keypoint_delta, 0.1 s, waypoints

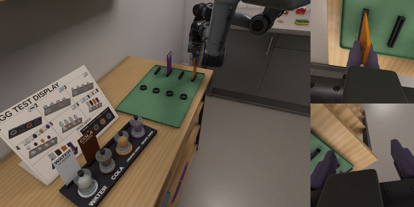R 254 528 1273, 0 100 0, 81 0 58, 94. L 217 569 1077, 0 100 0, -91 0 41, 8. Base. Camera 680, -3 63 78, 100 4 0

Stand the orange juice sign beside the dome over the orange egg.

R500500500 L500485500507500497493500503 B500500500
